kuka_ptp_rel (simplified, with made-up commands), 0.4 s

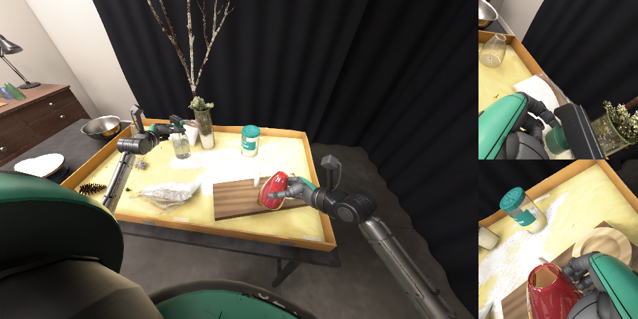R joints 12 32 -35 121 41 -57 84, 400 25 166, -10 87 -48, 91 -11 -39, 68, tips 15 6 124, 21 87 126, 4 91 125, -13 88 122, -28 85 109. L joints -5 26 25 108 27 -43 87, 526 468 221, 85 -40 -33, -36 -92 17, 41, tips 15 -8 124, 14 -82 125, 6 -45 63, -10 -42 56, -22 -42 51. Torso joints 433. Base. Head 20 44. Camera 79 29 592, 67 25 -70, 34 -94 0

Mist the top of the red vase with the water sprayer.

R: PTP_REL {A1 -5.48, A2 12.63, A3 13.05, A4 -5.69, A5 35.48, A6 -1.53, A7 -14.34}
R: GRIP(53.5)
L: PTP_REL {A1 4.62, A2 -0.21, A3 -8.11, A4 5.68, A5 -0.88, A6 -7.89, A7 0.73}
L: GRIP(25.8)
